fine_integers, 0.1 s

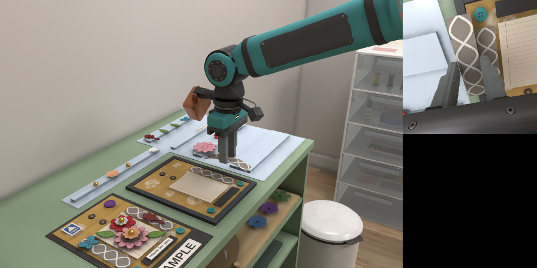R 564 -116 51, 0 0 -100, 19 98 0, 28. Camera 290 671 494, 36 -83 -42, -92 -39 -2
56445,-11571,5123,-3034,-31230,65,2791

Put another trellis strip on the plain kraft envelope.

59246,-4486,5393,-3040,-31246,-44,2174
